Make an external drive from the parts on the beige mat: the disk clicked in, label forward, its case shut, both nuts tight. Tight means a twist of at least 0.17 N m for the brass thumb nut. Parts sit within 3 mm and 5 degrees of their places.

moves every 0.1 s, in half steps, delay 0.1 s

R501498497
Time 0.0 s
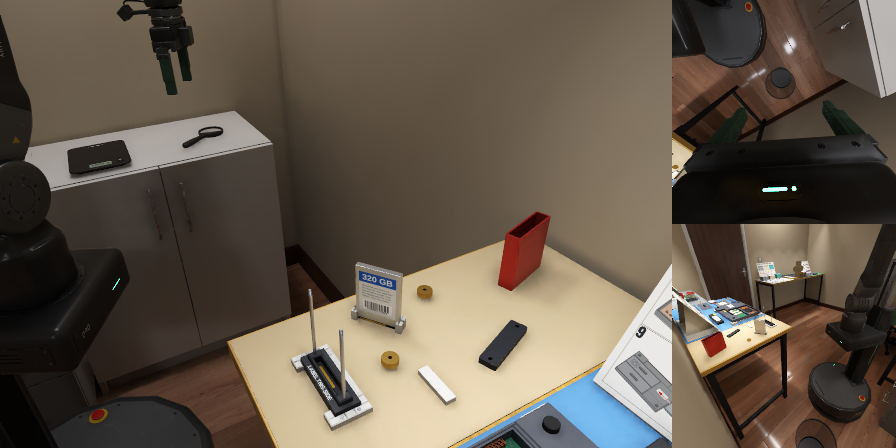C530 R414566521500600500499500600110e373475445

B505500500
R499500498 B517500500
B532500500
B546500499
B554500499
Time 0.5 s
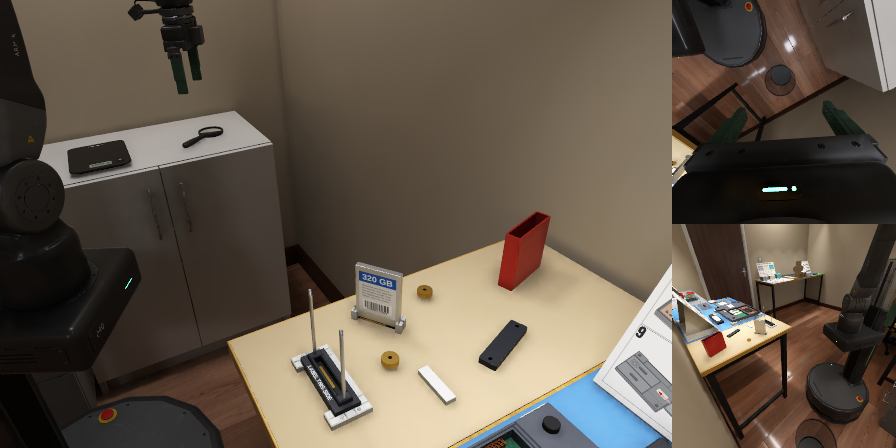C530 R426566521500600500499500600110e385475445

B555501500
B550501500
B539500499
B525500499
R494496496
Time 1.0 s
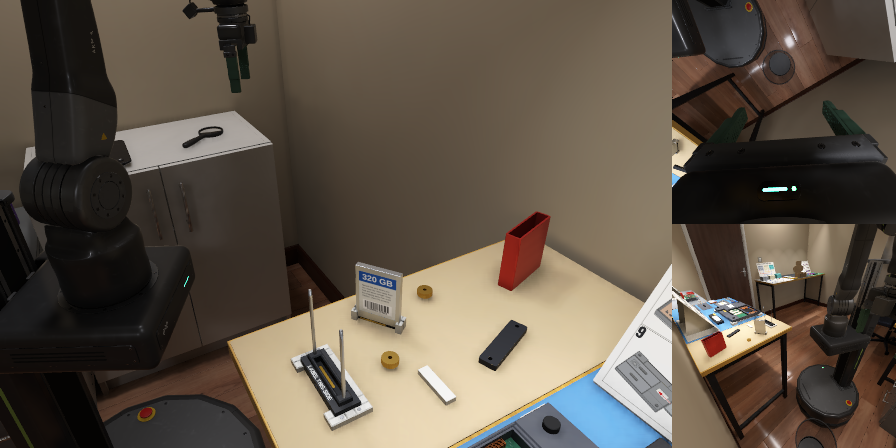C530 R449566522500600500500500600110e406475445

hold
hold
hold
hold
hold
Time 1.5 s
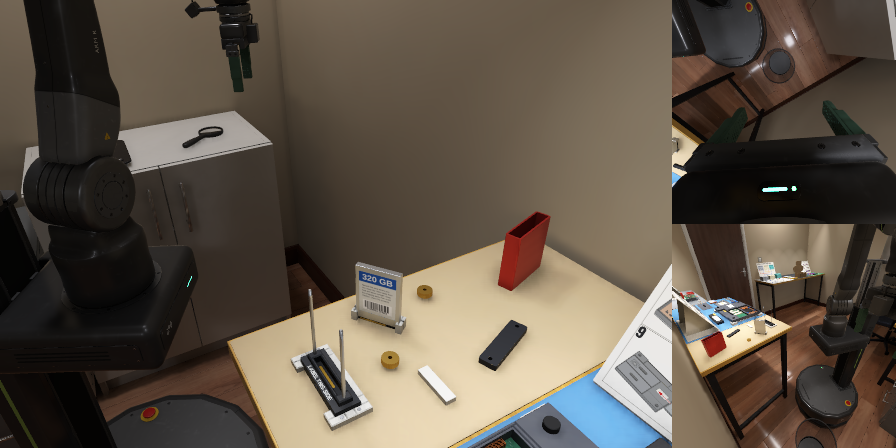C530 R449566521500600500500500600110e408475445

hold
R509490479500502500500
R521482455500504500497
R535484426502506499500
R546494403500510500486
R553502389500512500500
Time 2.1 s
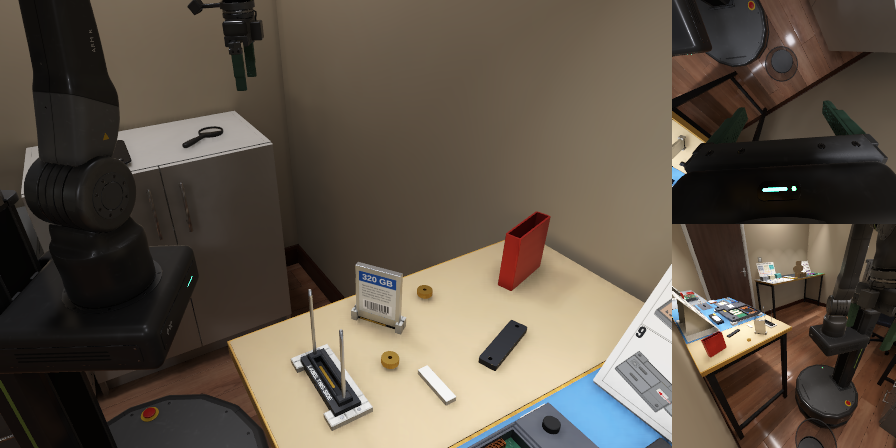C530 R454564513500600500502500600110e408474439

R556508386500514500481
R557512383499514498500
R556514381499514498489
R556516381497514499500
R559518382498514501489
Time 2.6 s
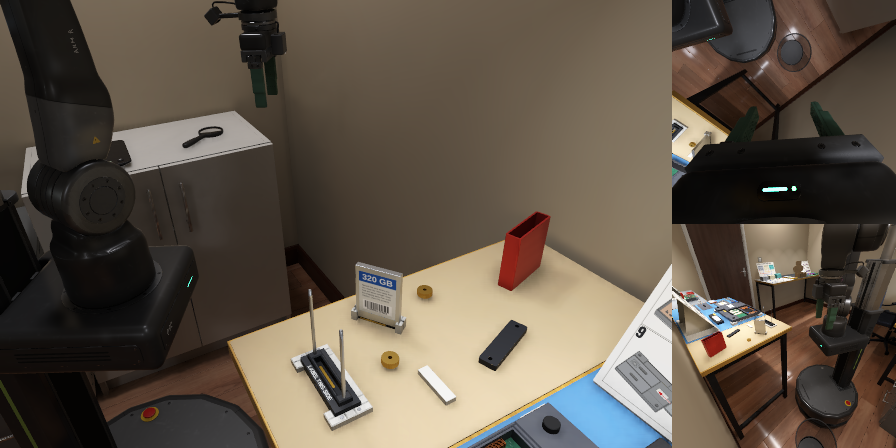C530 R468566483500600501514499599074e405472426

R559520382498514501500
R557518383499514498489
R557520383497516499500
R557520383497516499489
R557522383497514499500
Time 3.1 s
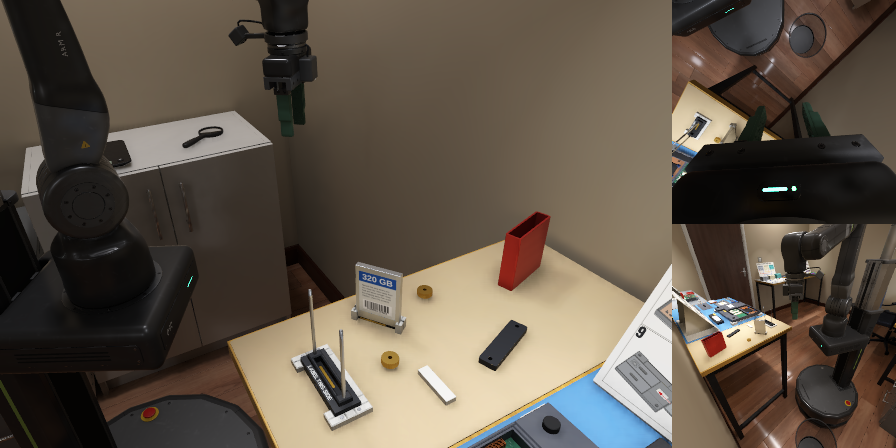C530 R484571453499600501527499596052e406472424

R557522383497514499500
R560522384497514499500
R557522383497514499500
R557524383499514498500
R558524385499514498500
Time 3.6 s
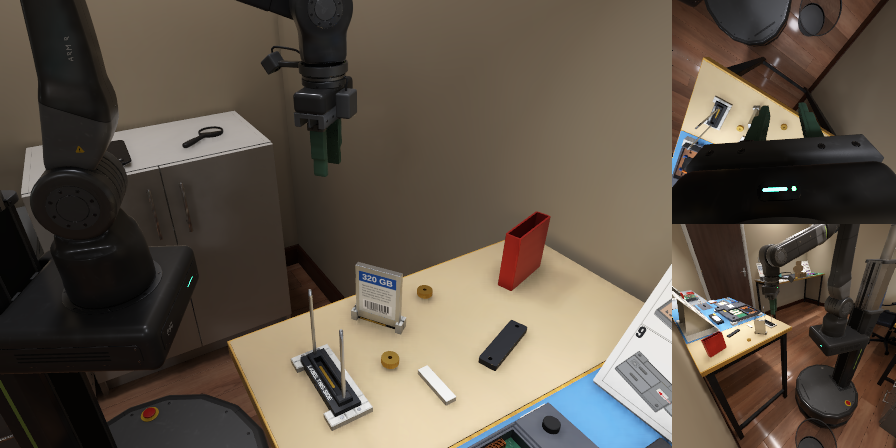C530 R500577419500600501541500591041e422474423

R555524388497512499500
R550522397497510499500
R539518418497508499500
R529512443
R516506470
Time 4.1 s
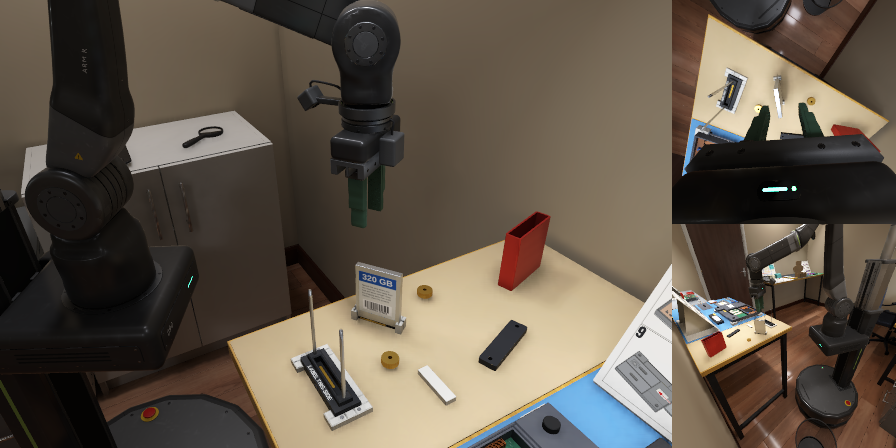C530 R513583394500600501549499587041e437478417

hold
hold
hold
hold
R498498501
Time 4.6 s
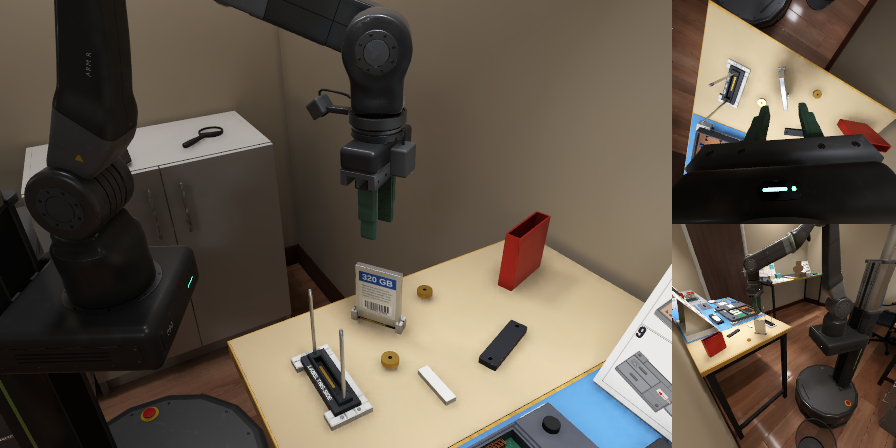C530 R515584391500600500549500587041e438479416

hold
R496498501
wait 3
R500518500
R502542499500498500500
R501564497501494502500
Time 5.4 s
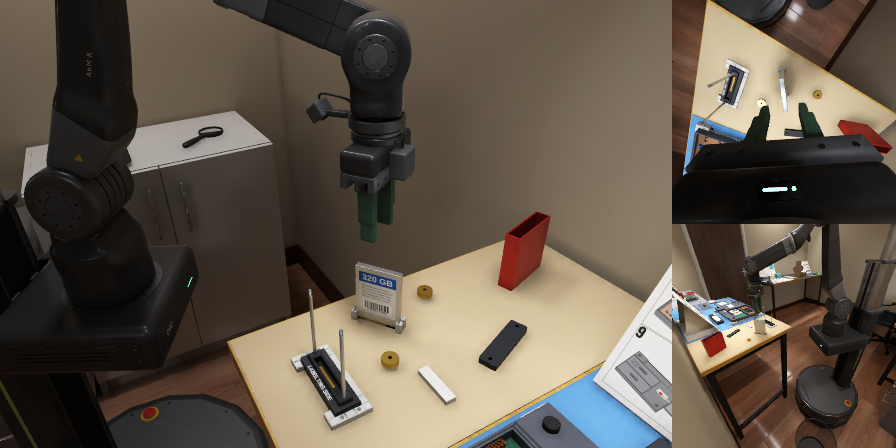C530 R515588391500600500549500587041e440480416

R501574497500494500500
R501574497500496500500
R498568501
R498554501
R498538501
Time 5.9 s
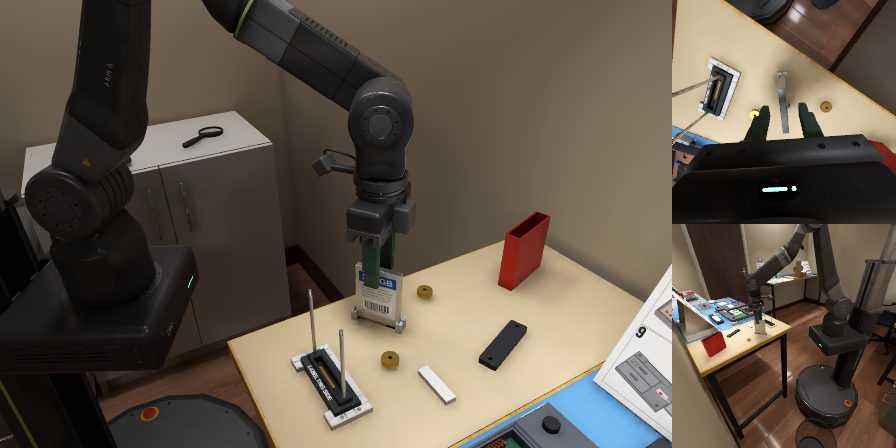C530 R515605391499600500546500589041e450484415

R497520499
hold
R498498501
R499498503499500498460
hold
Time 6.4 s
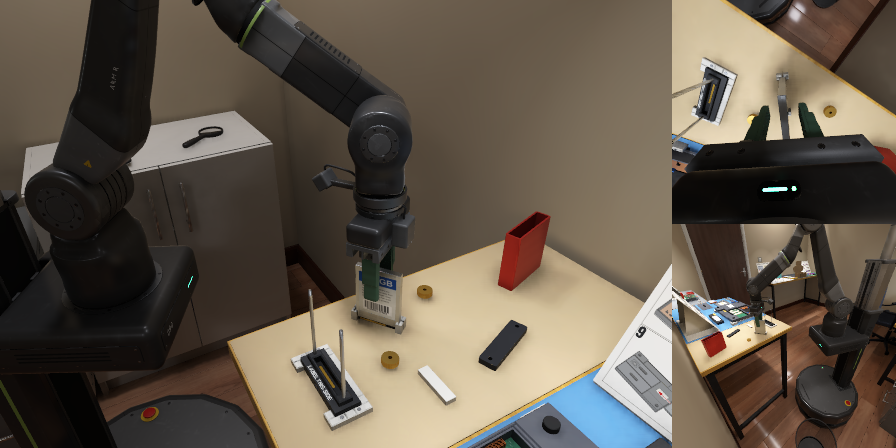C530 R515609391500600500546500589041e453486414

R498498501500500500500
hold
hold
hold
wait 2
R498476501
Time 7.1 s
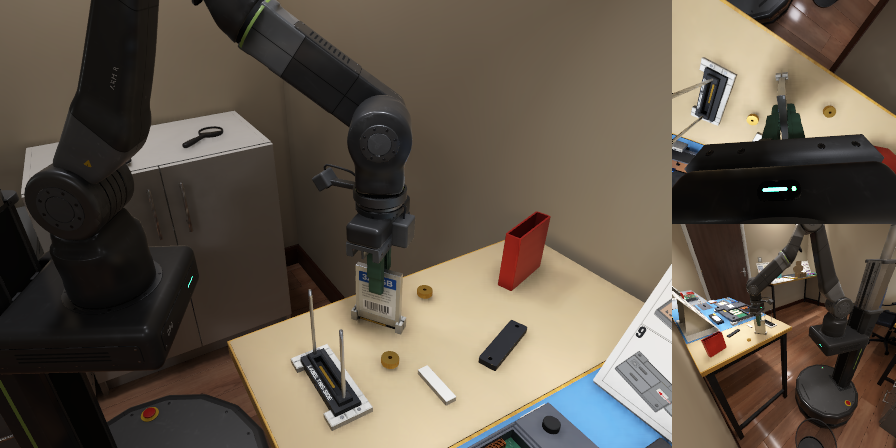C530 R515609391500600500546500589009e453486414

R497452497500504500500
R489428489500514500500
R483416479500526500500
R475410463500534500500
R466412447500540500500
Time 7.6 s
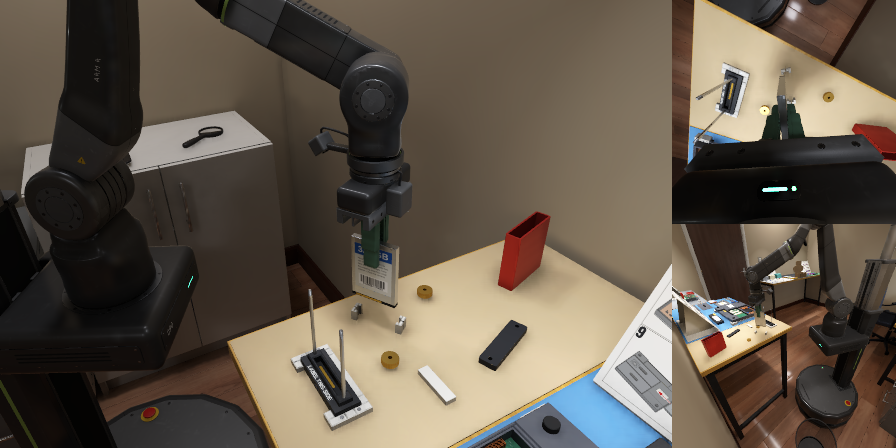C530 R512591386500600500560500580009e441480414

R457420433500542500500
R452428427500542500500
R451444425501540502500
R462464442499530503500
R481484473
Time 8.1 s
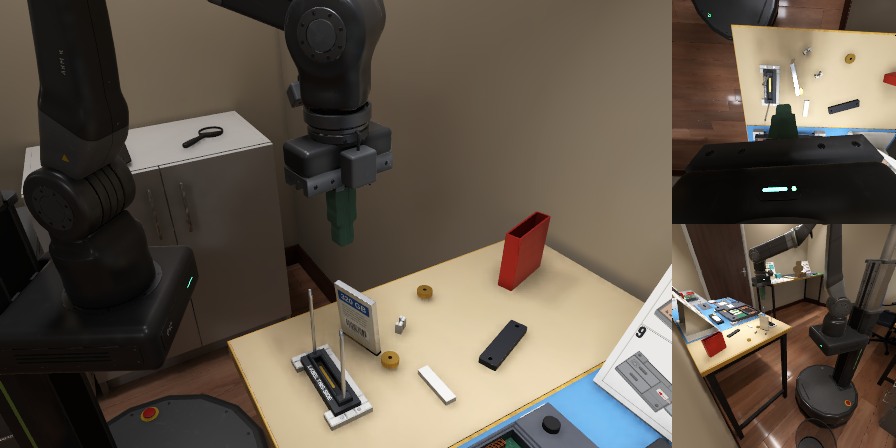C530 R501574368500600501584500554000e429476411

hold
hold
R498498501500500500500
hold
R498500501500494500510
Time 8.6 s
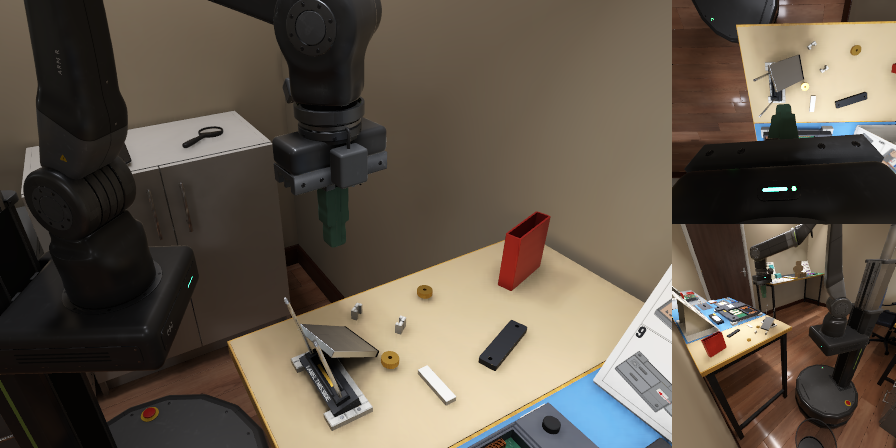C530 R501573367500600500585500553000e429476411

R497506503500478500509
R496512506502456499524
R495516509503436501500
R495520509501422504533
R495522509502416506500
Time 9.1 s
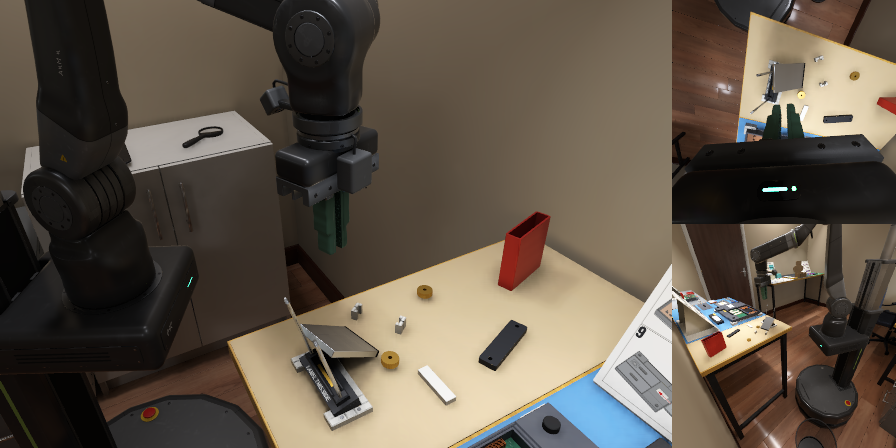C530 R500577368498600501554500584027e430476410

R494522507502414506532
R492522507501412504500
R492522507500410504517
R492524507498412505500
R494526507498414505515
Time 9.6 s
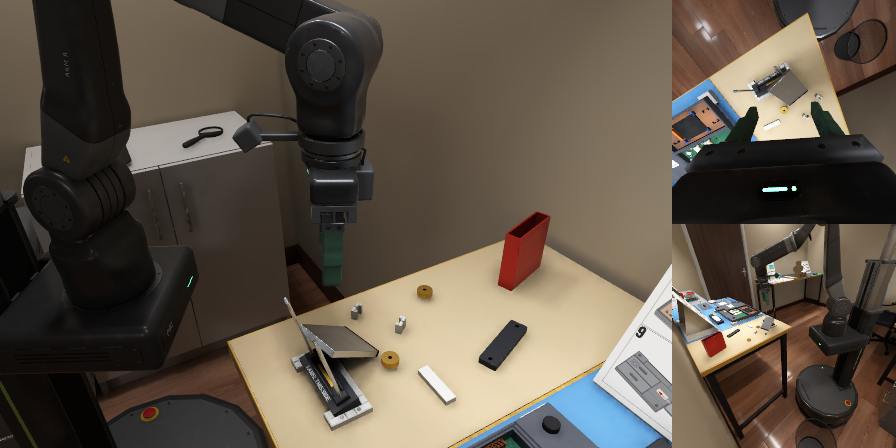C530 R499583370493600499484500599076e432477410

R493532505498418505500
R494542502497432503500
R494556500498462501500
R493560498500486500500
R494556496
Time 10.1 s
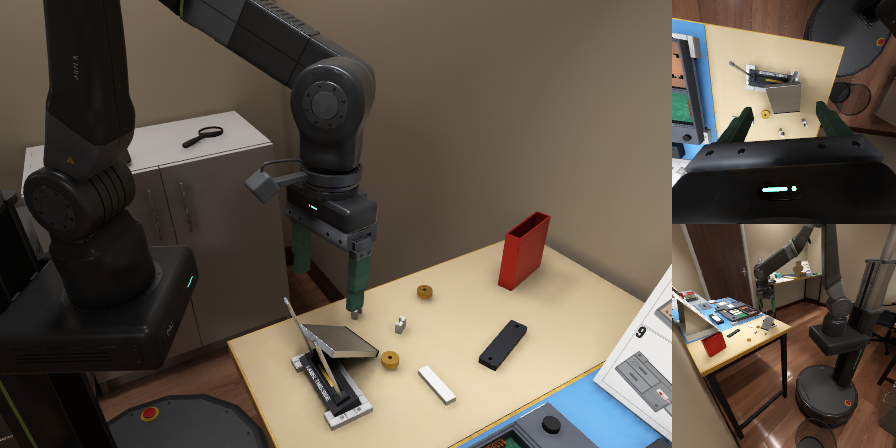C530 R497596370492599493433500575091e439479409

R495544498
R496522500
hold
hold
hold
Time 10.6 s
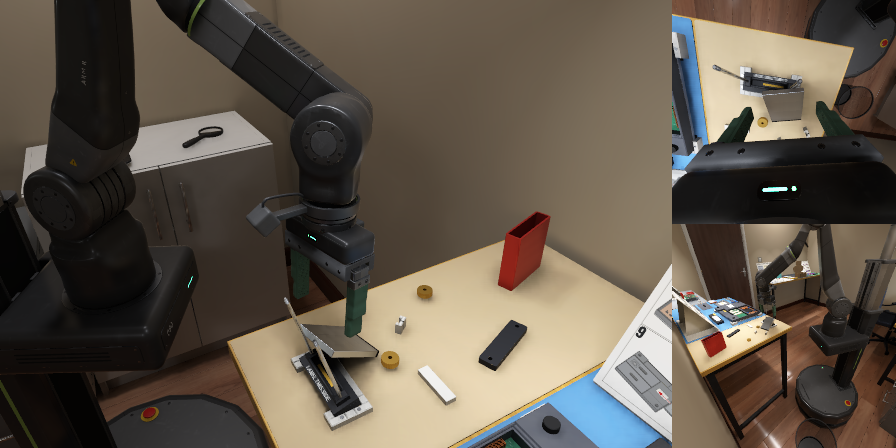C530 R496602370492599493433500575091e442481408

R498516501
R497534499
R497548497
R495550498
R495544498
R495532498
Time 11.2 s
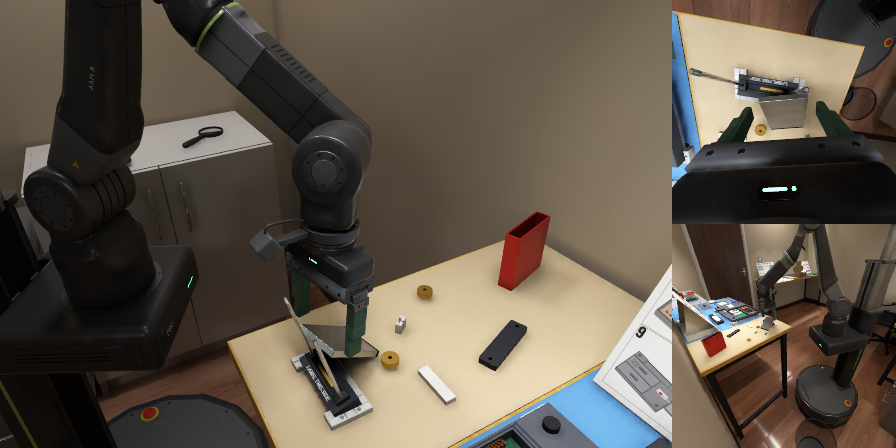C530 R496612369492599493434500575091e450485406

R497516499
hold
hold
R496498501500500500460
R496498501500500500460
R498498501500500500460
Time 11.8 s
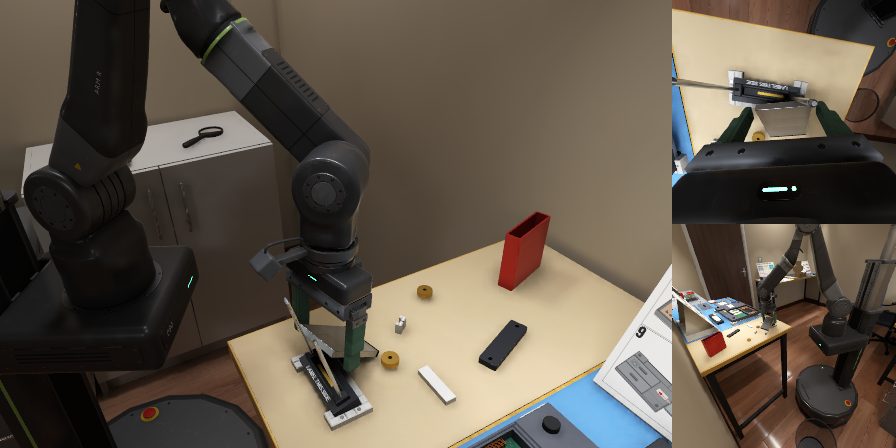C530 R496616369492599493434500575091e451486405

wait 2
R498500501500500500460
R498498501500500500490
R498498501500500500490
R498498501498500501490
hold
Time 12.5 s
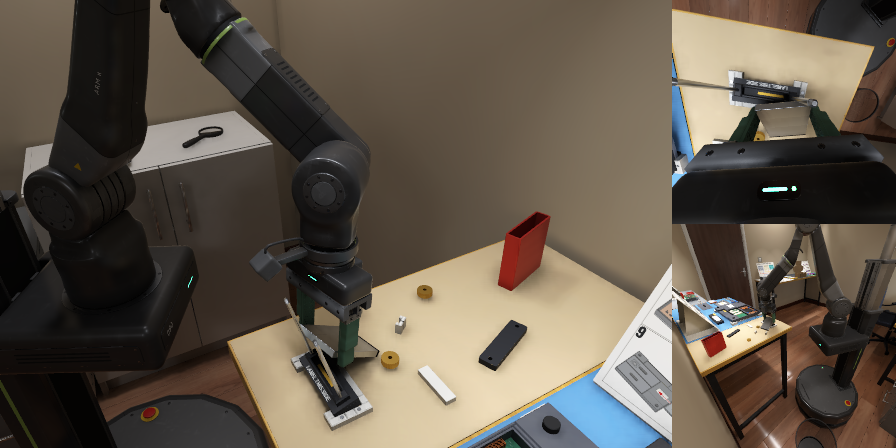C530 R496616369492599493434500575069e451486405

hold
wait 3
R499496503497500503500
R501492504492500507500
R504490505490500508500
R504490505491500510500
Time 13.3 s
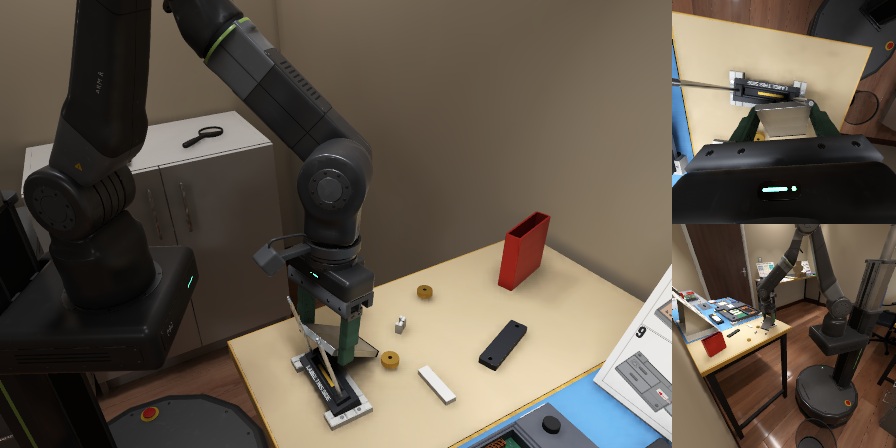C530 R496615369489599490434500575069e452486406

R501492504491500510500
R501490504491500510500
R502490506491500510500
R502490506491500510500
R505490507488500513500
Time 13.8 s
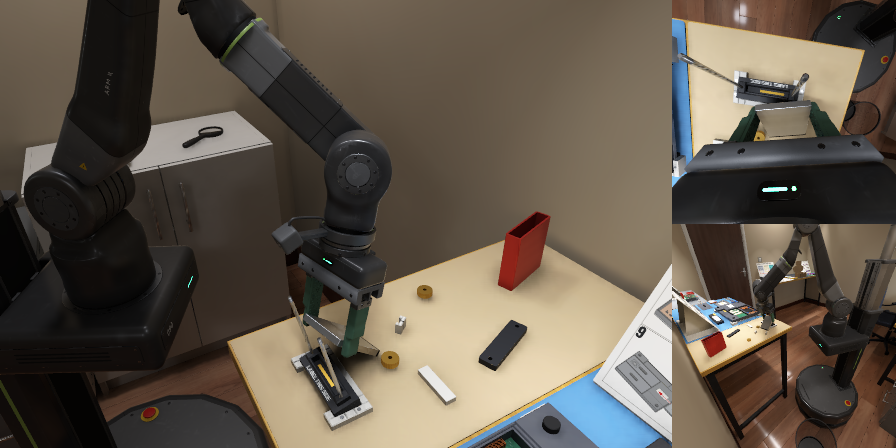C530 R497613370480596482434500575069e454487409

R507488508483500517500
R511486513478500526500
R512484515473500530500
R515484516472500533500
R517484517472500533500
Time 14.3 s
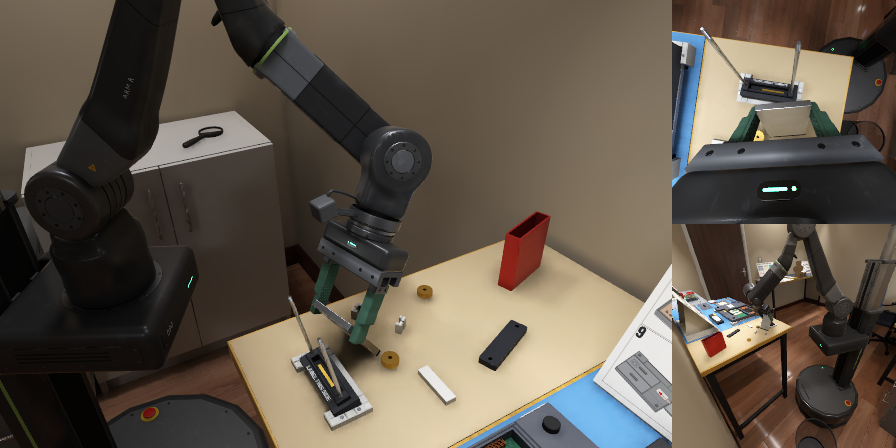C530 R500609373460584464434500575069e466494415

R517488517472500533500
R515490518473500530500
R515492516476500527500
R512494515479500523500
R511498511482500520500
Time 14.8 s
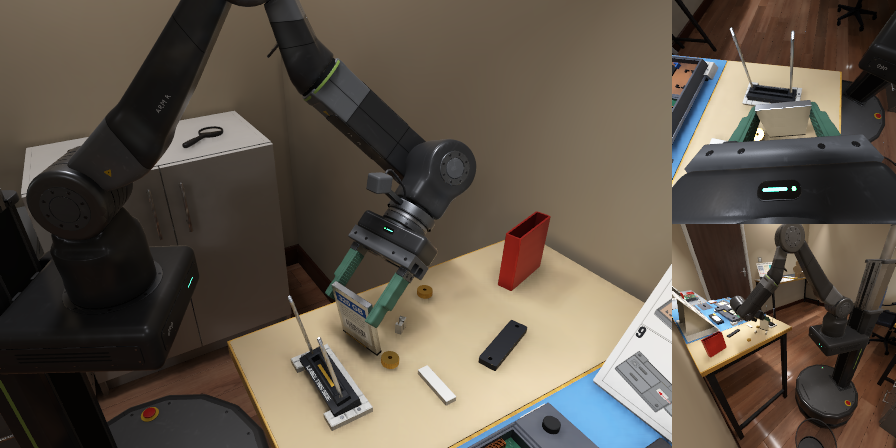C530 R505607377440560446433500575069e479506422

R507500508487500516500
R504500505493500509500
hold
hold
R497500499502500499527
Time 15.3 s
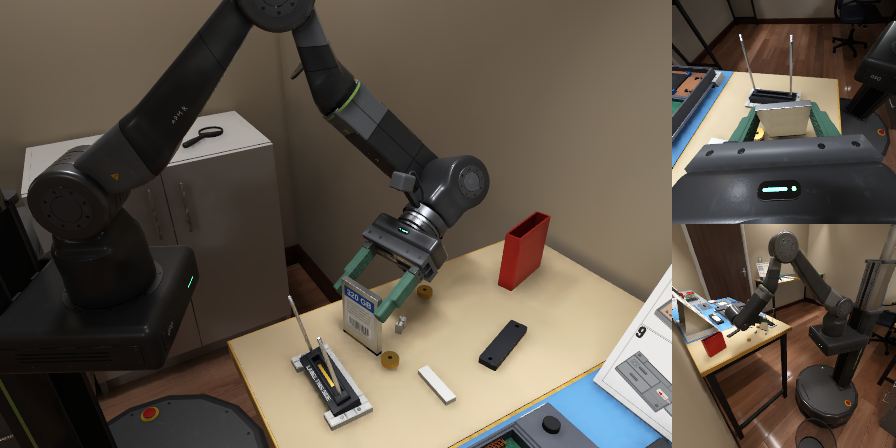C530 R507606379435548442434500575069e484511424

hold
R497500499500500500500
hold
hold
hold
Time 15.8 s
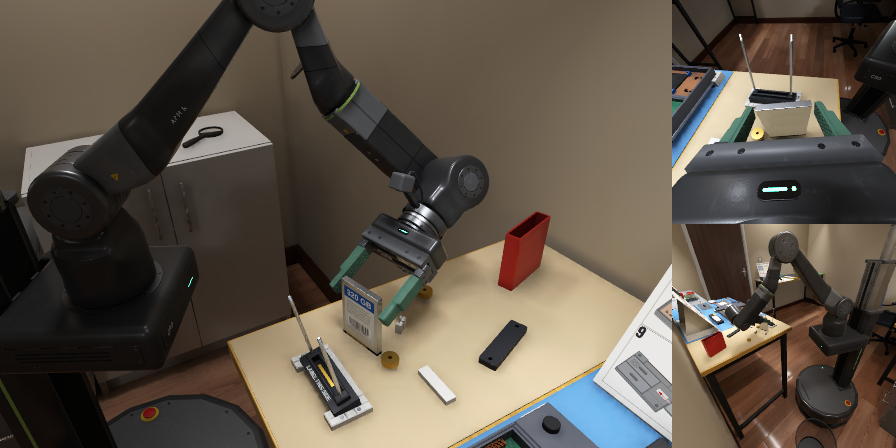C530 R507607379435549442433500575096e484511424

R499498503
R512488515
R525476525501500497500
R524468523510502487500
R513464510522506474504
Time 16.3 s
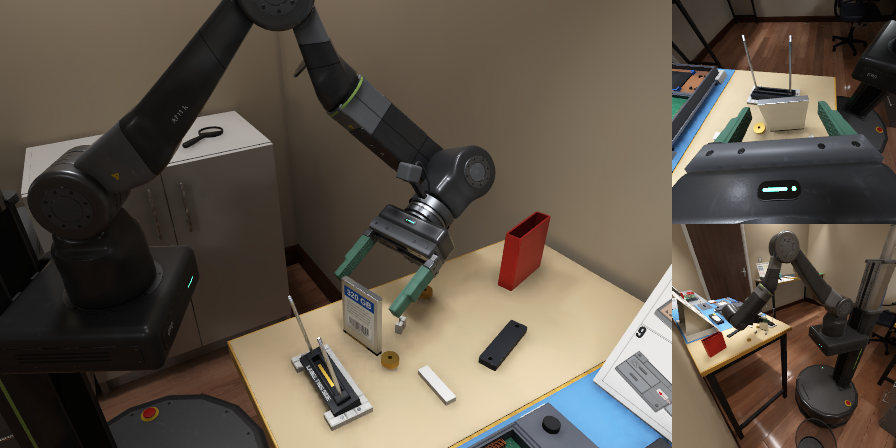C530 R510604382436550442434500575096e483511425

R489462487530510462500
R469462469536512456506
R457460457536510454500
R456462453531510458500
R456464453528510461500
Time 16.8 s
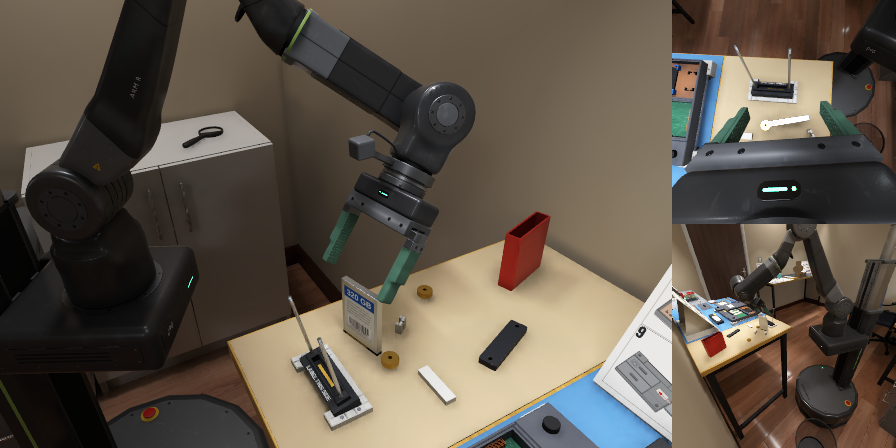C530 R504593375459586470441500581102e457488415

R456464453528508461504
R454466449526508457500
R454468449527510455500
R458474454529512452500
R466482462529512452500
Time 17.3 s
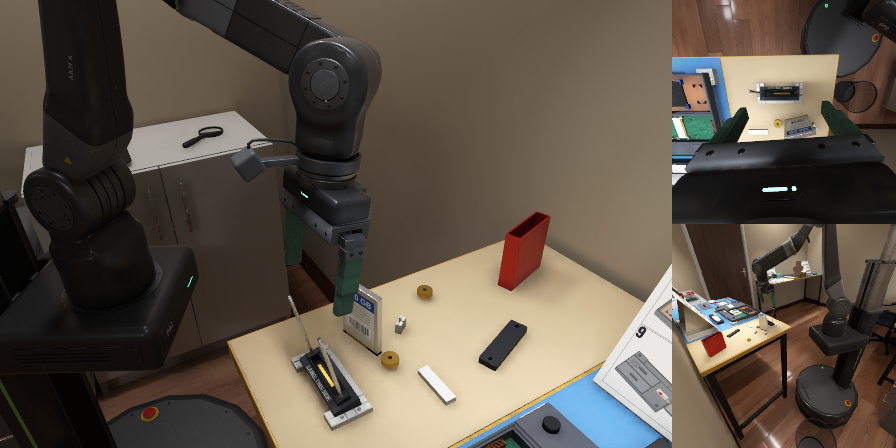C530 R493585363491599494448500585106e436478409

R479494474523508459500
R490504485515506468500
R498504494509504484500
R499500498
R501500502500500500500
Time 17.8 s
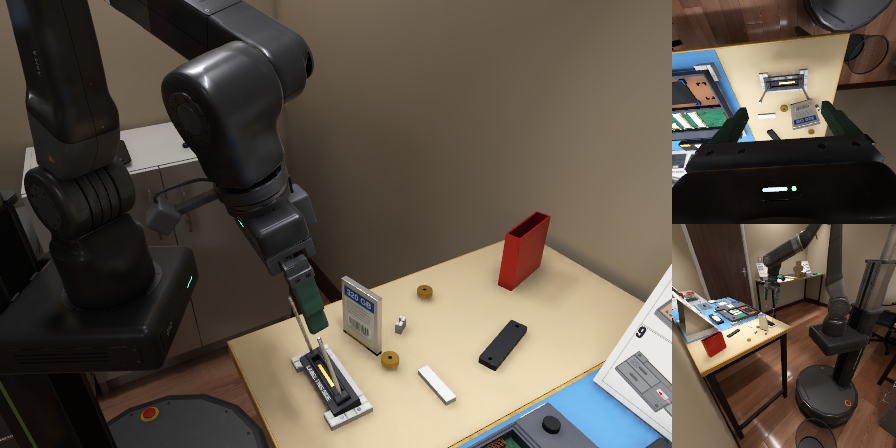C530 R490585357519598510454500589106e424475406

R499500503
R499502503
R501516502
R501532504502500499500
R505544507
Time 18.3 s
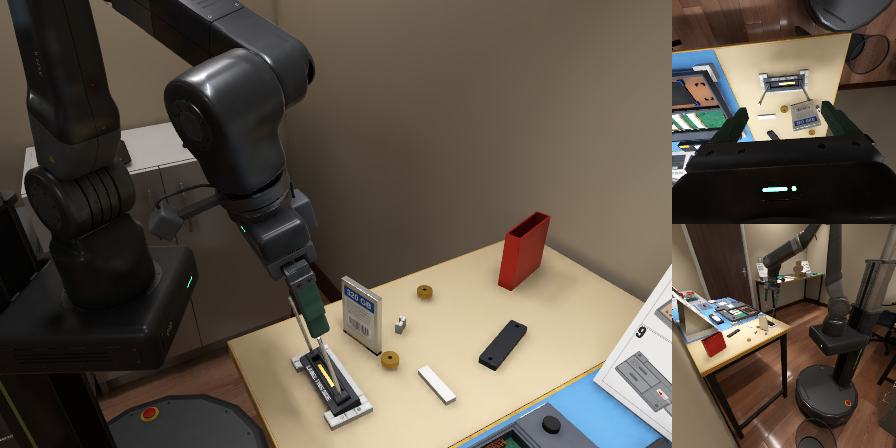C530 R490588357519598510454500589106e425476405

R509550507
R509544507
R506534504
R501518504
hold
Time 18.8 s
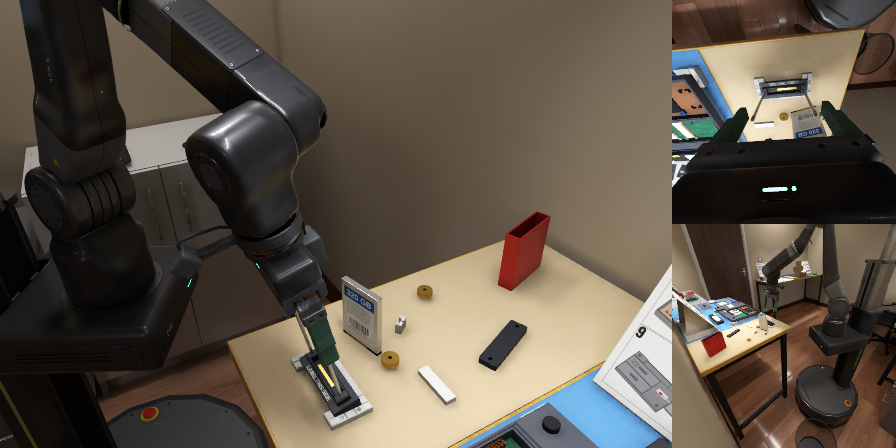C530 R492599358519598510454500589106e432478401

hold
R498498501499500498469
hold
hold
hold
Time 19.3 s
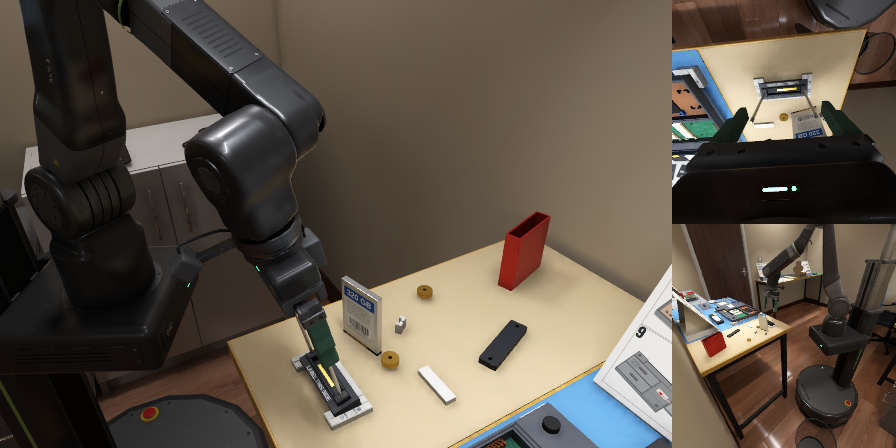C530 R492599359520598510454500589104e432478401

hold
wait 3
R503496503498500505500
R506494504495500509500
R507492506494500511500
R505494507494500511500
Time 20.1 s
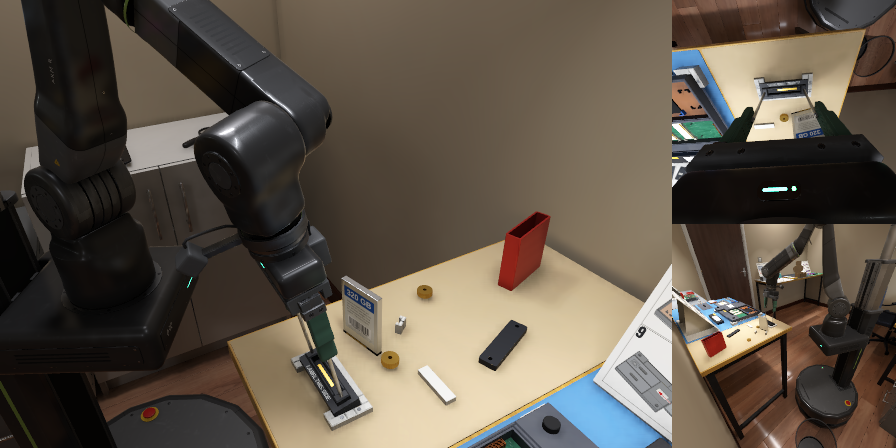C530 R493598359516598509454500589087e433478402

R506496504494500511500
R507498506495500509500
R507498506495500509500
R509500505495500509500
R509502505495500509500
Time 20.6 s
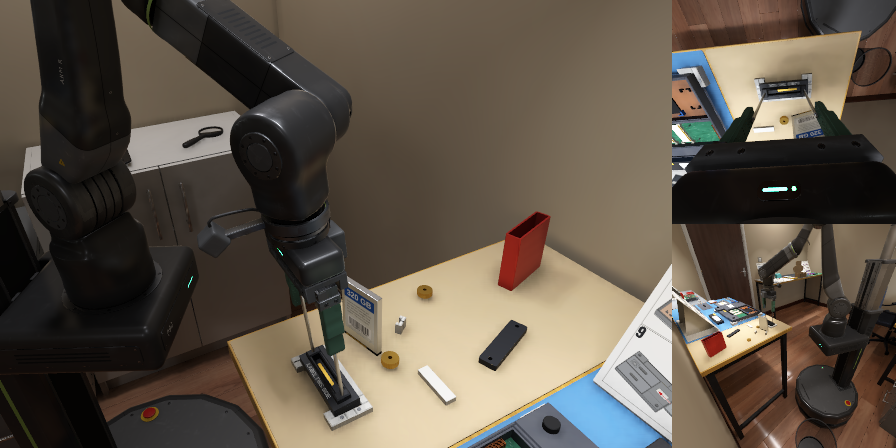C530 R495598360506600503454501589087e437480403

R507504506497500508500
R504504505498500505500
R503504503499500503500
R501502504499500503500
R501502504
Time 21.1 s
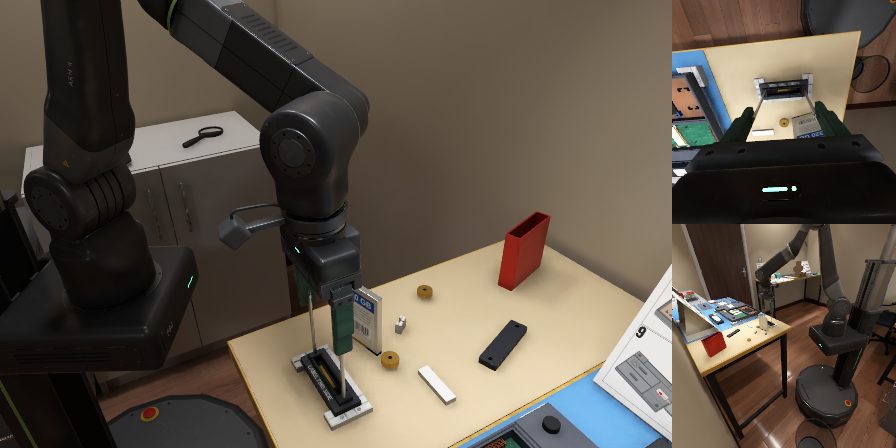C530 R497599361501600500454500589087e439481403

R499502503
hold
hold
R499502503500500500517
hold
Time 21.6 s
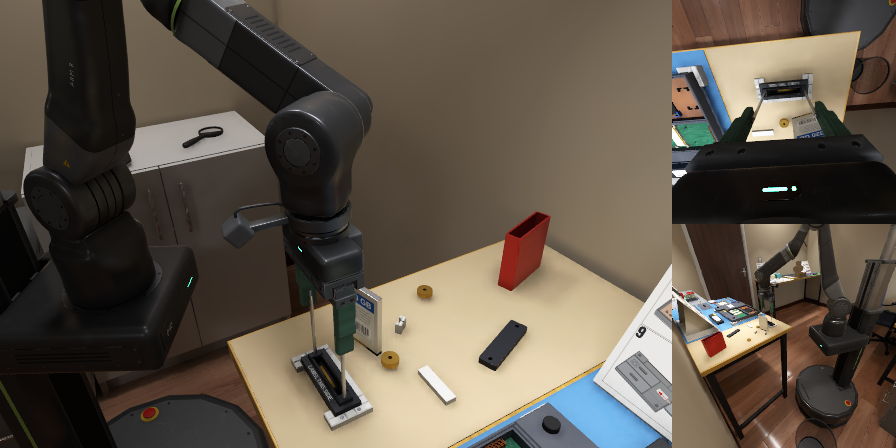C530 R497599361500600500454500589087e440481404

hold
hold
hold
R498500501
R498486501
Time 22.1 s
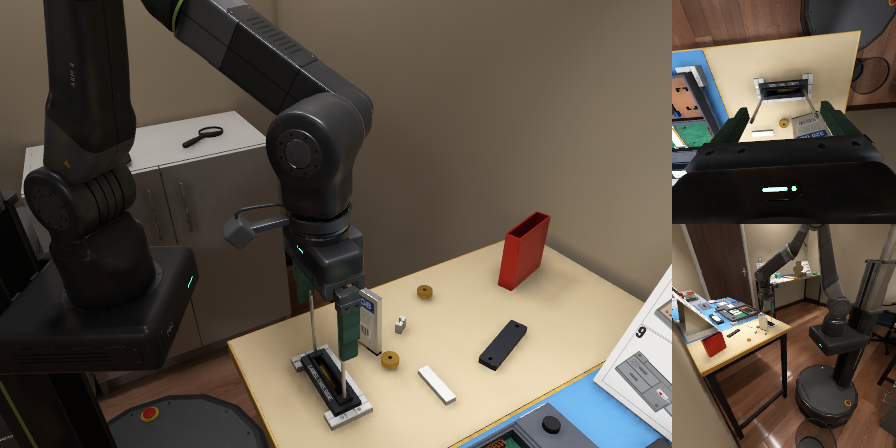C530 R497599361500600500454500589104e440481403

R498464501
R501448508499512498491
R507444519499536498500
R516456530500560500466
R524476540502578499500
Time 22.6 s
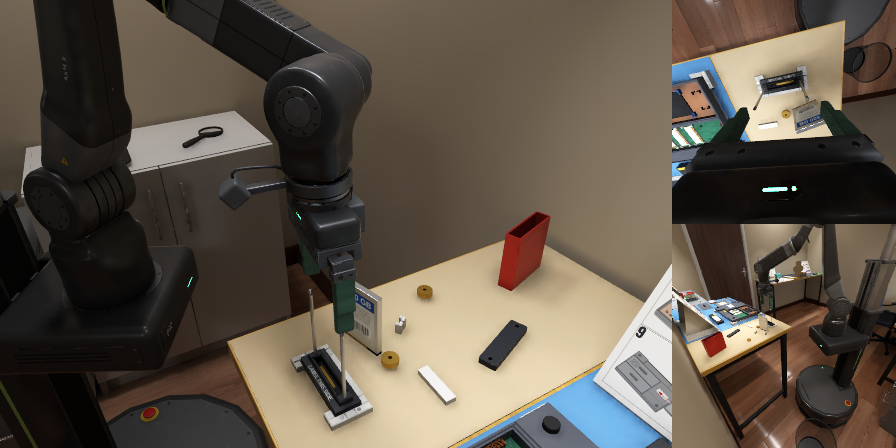C530 R498589363500600499470501595104e435478406

R528494549502588499460
R529502551500592500470
R527510547500590500484
R524516544502586499500
R521520537502572499500
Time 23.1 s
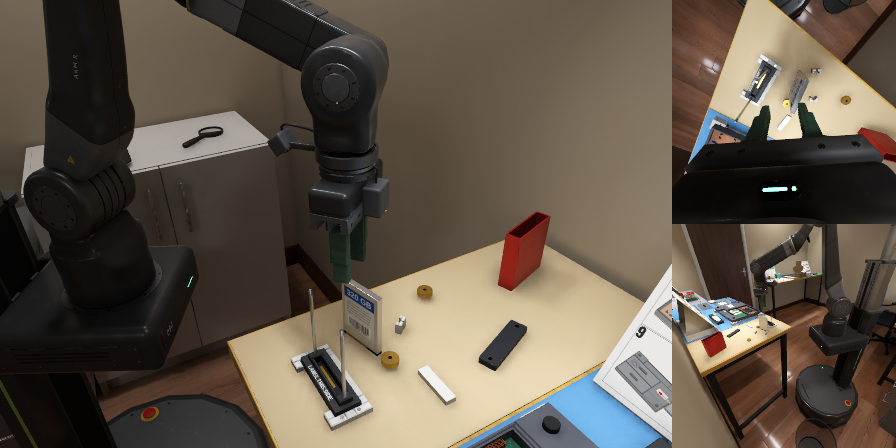C530 R506589377500600500554500584040e437479411

R515520528500554500500
R509516518500532500500
hold
hold
hold
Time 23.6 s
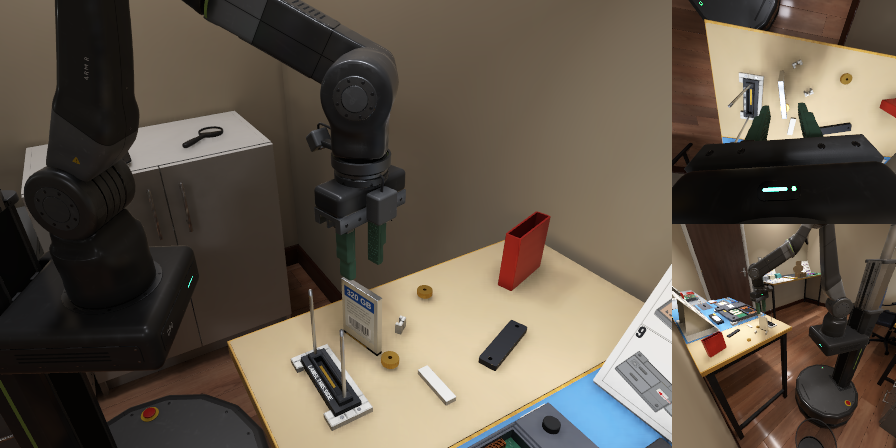C530 R509593381500600500574500567040e440480412

hold
R496520500
R495542498
R497558499
R498560501
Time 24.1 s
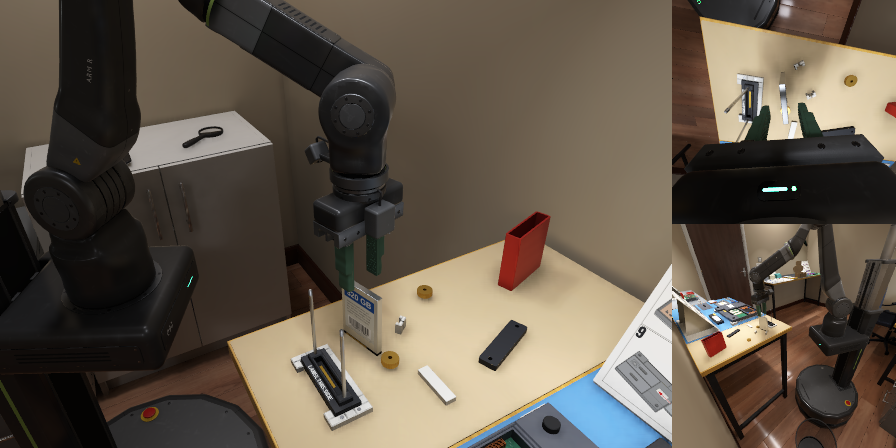C530 R508600380500600500574500567040e445482411

R498552501
R498538501
R498520501
hold
hold
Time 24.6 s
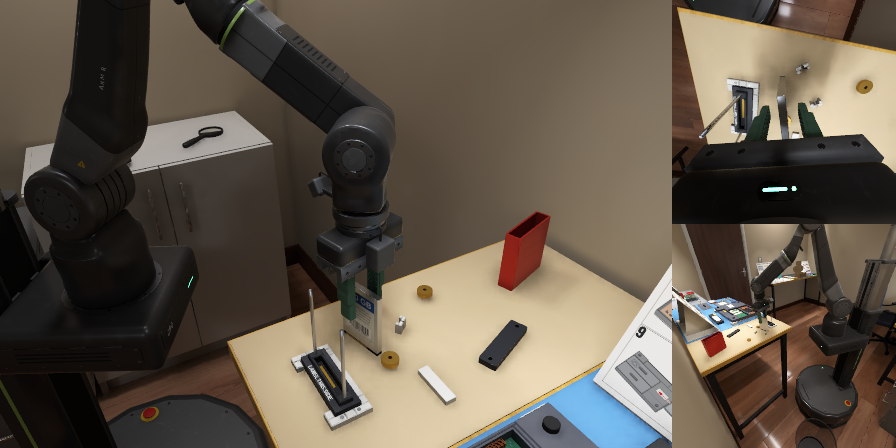C530 R508609380500600500574500567040e450485410

R498498501499500498460
R498498501
hold
hold
hold
hold
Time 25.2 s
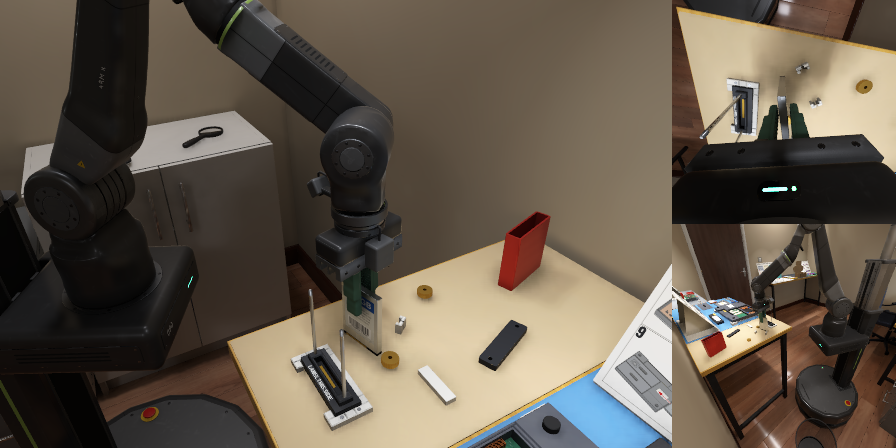C530 R508609380500600500574500567009e450484410

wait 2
R498474501500502500500
R497448499
R494418496500508500500
R489400489500516500500
R482390475500520500500
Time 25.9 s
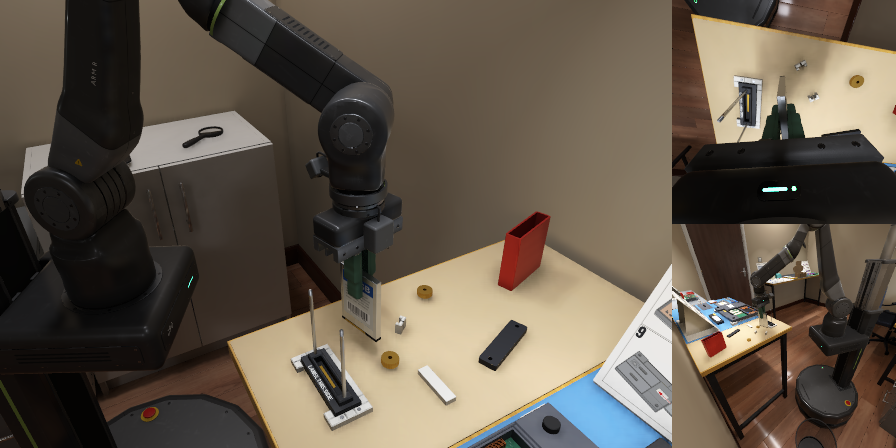C530 R508597380501600500577500564009e440480412

R474394461500520500500
R465410443501520502500
R457430433501520502500
R460456436500514500500
R468476450500508500500
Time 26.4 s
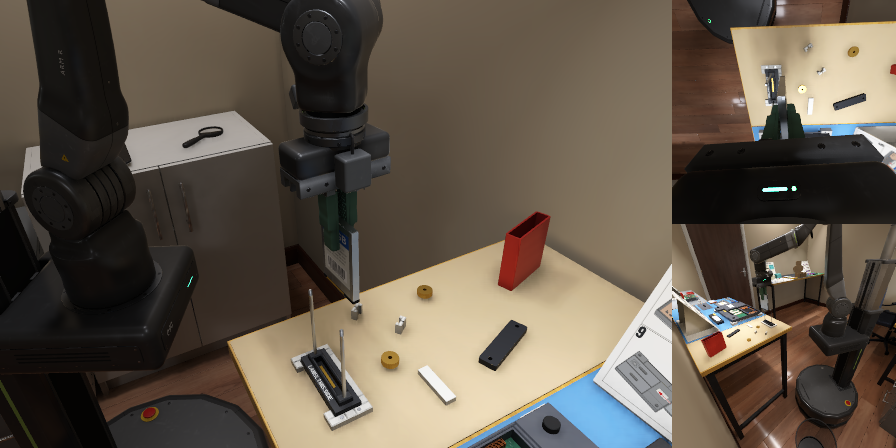C530 R500573366500600500587500549009e427476410

R482492475
R493498492498502501500
hold
hold
R501516502
